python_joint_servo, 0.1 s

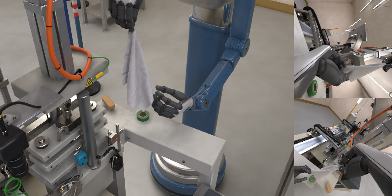R joints 113 21 -103 103 74 -73 75, 729 56 486, -1 -6 -100, 98 19 -2, 0, tips 23 65 174, 31 81 178, 6 68 176, -18 70 173, -39 73 155. L joints -7 1 1 84 153 -43 -39, 671 158 163, 41 -74 53, -88 -48 1, 25, tips 21 -43 177, 30 -90 178, 6 -90 178, -18 -90 173, -39 -92 155. Torso joints 880. Camera 1650 828 1087, -62 -47 -63, -60 80 -1
right.servo_j([1.976, 0.362, -1.793, 1.804, 1.293, -1.266, 1.305])
right.gripper.move(0.000)
right.move_thumb(0.023, 0.065, 0.174)
right.move_index(0.031, 0.081, 0.178)
right.move_middle(0.006, 0.068, 0.176)
right.move_ring(-0.018, 0.070, 0.173)
right.move_little(-0.039, 0.073, 0.155)
left.servo_j([-0.120, 0.010, 0.023, 1.461, 2.662, -0.757, -0.675])
left.gripper.move(0.025)
left.move_thumb(0.021, -0.043, 0.177)
left.move_index(0.030, -0.090, 0.178)
left.move_middle(0.006, -0.090, 0.178)
left.move_ring(-0.018, -0.090, 0.173)
left.move_little(-0.039, -0.092, 0.155)
torso.move(0.880)

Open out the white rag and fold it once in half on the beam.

right.servo_j([1.927, 0.440, -1.749, 1.799, 1.365, -1.094, 0.935])
right.move_thumb(0.026, 0.090, 0.162)
right.move_index(0.029, 0.061, 0.171)
right.move_middle(0.006, 0.062, 0.173)
left.move_thumb(0.021, -0.043, 0.176)
left.move_index(0.030, -0.089, 0.178)
left.move_middle(0.006, -0.089, 0.178)
